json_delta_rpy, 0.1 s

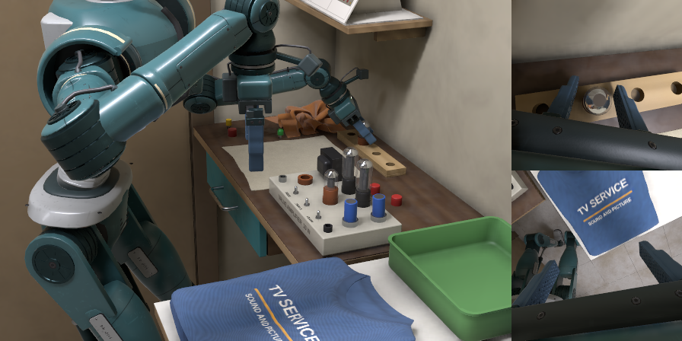R 330 -330 1119, 0 1 -100, 16 -99 -1, 110. L 532 442 843, 63 7 -77, 11 -99 0, 49. Base. Camera 457 -1409 1567, -10 91 -41, 99 11 -1

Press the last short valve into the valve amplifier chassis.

{}
